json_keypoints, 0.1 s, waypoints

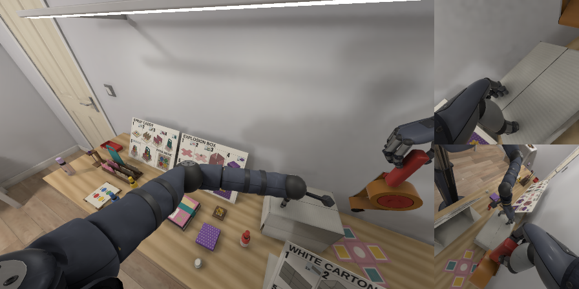R 528 -395 1285, -6 -24 -97, 3 97 -24, 16, tips 15 31 124, 17 62 125, 3 61 124, -12 54 122, -27 57 109. L 535 -160 1008, 0 -1 -100, -98 22 0, 67, tips 15 -7 125, 21 -88 126, 4 -91 125, -12 -95 121, -28 -95 107. Base. Camera 131 25 1568, 75 21 -63, 27 -96 0
{"right": {"points": [534.7, -365.8, 1401.5, 526.9, -412.2, 1289.7, 528.1, -377.6, 1281.0], "thumb": [15.1, 30.6, 124.4], "index": [17.3, 61.6, 125.1], "middle": [3.5, 60.9, 124.5], "ring": [-12.3, 53.9, 121.5], "little": [-27.1, 57.1, 108.6]}, "left": {"points": [535.1, -159.4, 1128.2, 492.6, -150.9, 1008.2, 577.6, -169.7, 1008.3], "thumb": [14.6, -7.3, 125.2], "index": [20.9, -88.1, 126.3], "middle": [4.1, -90.7, 125.0], "ring": [-12.0, -94.9, 121.3], "little": [-27.7, -94.7, 107.2]}, "base": [0.0, 0.0, 0.000]}

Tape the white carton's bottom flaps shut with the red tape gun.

{"right": {"points": [536.0, -367.4, 1400.7, 528.3, -406.2, 1287.0, 529.2, -386.8, 1282.1], "thumb": [19.6, 65.8, 108.2], "index": [19.6, 38.9, 115.6], "middle": [3.5, 51.9, 121.5], "ring": [-12.3, 54.1, 121.6]}, "left": {"points": [537.1, -158.4, 1119.6, 492.8, -149.7, 1000.0, 579.0, -168.0, 999.2], "thumb": [14.7, -6.5, 125.2], "index": [21.0, -90.2, 126.3], "middle": [4.2, -92.5, 125.1], "ring": [-12.1, -94.7, 121.3], "little": [-27.9, -95.9, 107.0]}, "base": [0.0, 0.0, 0.001]}
